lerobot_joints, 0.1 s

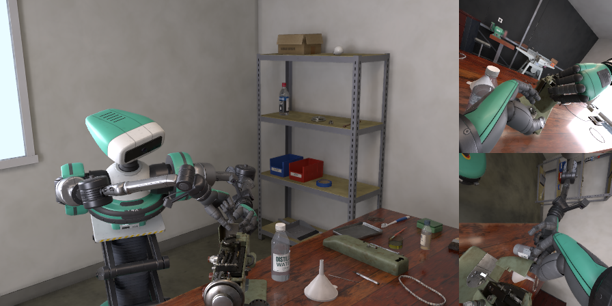R joints 126 -9 -82 45 -53 71 70, 604 236 212, 45 45 -77, -83 54 -16, 0, tips 15 35 125, 23 48 123, 4 47 122, -10 42 56, -22 41 52. L joints -36 68 56 136 50 -14 100, 555 268 180, 51 -80 -32, -86 -49 -16, 36, tips 15 -21 124, 24 -72 126, 6 -72 125, -10 -40 67, -21 -39 59. Torso joints 57. Camera 1961 -246 794, -92 33 -23, 34 94 -2
{"right_j1.pos": 126.3, "right_j2.pos": -9.3, "right_j3.pos": -82.0, "right_j4.pos": 44.7, "right_j5.pos": -53.4, "right_j6.pos": 71.4, "right_j7.pos": 70.5, "right_grip.pos": 0, "right_thumb_x.pos": 15.0, "right_thumb_y.pos": 35.5, "right_thumb_z.pos": 124.5, "right_index_x.pos": 23.3, "right_index_y.pos": 48.1, "right_index_z.pos": 123.2, "right_middle_x.pos": 3.7, "right_middle_y.pos": 47.1, "right_middle_z.pos": 122.0, "right_ring_x.pos": -9.6, "right_ring_y.pos": 41.7, "right_ring_z.pos": 56.3, "right_little_x.pos": -21.6, "right_little_y.pos": 40.9, "right_little_z.pos": 51.6, "left_j1.pos": -36.1, "left_j2.pos": 68.3, "left_j3.pos": 56.5, "left_j4.pos": 136.1, "left_j5.pos": 49.9, "left_j6.pos": -14.5, "left_j7.pos": 100.0, "left_grip.pos": 38, "left_thumb_x.pos": 15.0, "left_thumb_y.pos": -21.2, "left_thumb_z.pos": 124.0, "left_index_x.pos": 24.1, "left_index_y.pos": -72.1, "left_index_z.pos": 125.6, "left_middle_x.pos": 6.5, "left_middle_y.pos": -72.4, "left_middle_z.pos": 124.9, "left_ring_x.pos": -9.9, "left_ring_y.pos": -40.3, "left_ring_z.pos": 66.5, "left_little_x.pos": -20.9, "left_little_y.pos": -39.5, "left_little_z.pos": 59.3, "t1.pos": 57.0}

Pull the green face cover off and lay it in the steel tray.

{"right_j1.pos": 126.4, "right_j2.pos": -9.1, "right_j3.pos": -82.0, "right_j4.pos": 45.2, "right_j5.pos": -53.4, "right_j6.pos": 71.4, "right_j7.pos": 70.7, "right_grip.pos": 0, "right_thumb_x.pos": 16.5, "right_thumb_y.pos": 56.9, "right_thumb_z.pos": 116.2, "right_index_x.pos": 20.7, "right_index_y.pos": 40.0, "right_index_z.pos": 119.5, "right_middle_x.pos": 5.5, "right_middle_y.pos": 40.9, "right_middle_z.pos": 118.8, "right_ring_x.pos": -10.6, "right_ring_y.pos": 43.6, "right_ring_z.pos": 55.4, "right_little_x.pos": -21.6, "right_little_y.pos": 41.9, "right_little_z.pos": 50.6, "left_j1.pos": -36.2, "left_j2.pos": 68.1, "left_j3.pos": 56.6, "left_j4.pos": 136.2, "left_j5.pos": 50.0, "left_j6.pos": -14.4, "left_j7.pos": 99.8, "left_grip.pos": 38, "left_thumb_x.pos": 15.1, "left_thumb_y.pos": -21.2, "left_thumb_z.pos": 124.0, "left_index_x.pos": 24.1, "left_index_y.pos": -72.0, "left_index_z.pos": 125.6, "left_middle_x.pos": 6.4, "left_middle_y.pos": -72.6, "left_middle_z.pos": 124.9, "left_ring_x.pos": -10.0, "left_ring_y.pos": -40.3, "left_ring_z.pos": 66.7, "left_little_x.pos": -21.5, "left_little_y.pos": -39.4, "left_little_z.pos": 58.9, "t1.pos": 57.1}
